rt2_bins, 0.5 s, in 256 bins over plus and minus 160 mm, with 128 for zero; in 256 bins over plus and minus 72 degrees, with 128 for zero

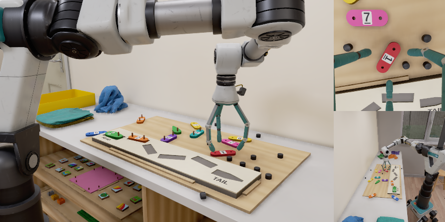R 355 -520 45, 0 1 -100, -96 -28 0, 85, tips 0 -49 200, 42 25 199, -42 24 199. Base. Camera -555 -499 409, 95 18 -26, 17 -98 -2

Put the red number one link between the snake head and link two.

0 126 128 107 128 129 128 166 128 139 128 120 123 128 136 123 128 128 128 128
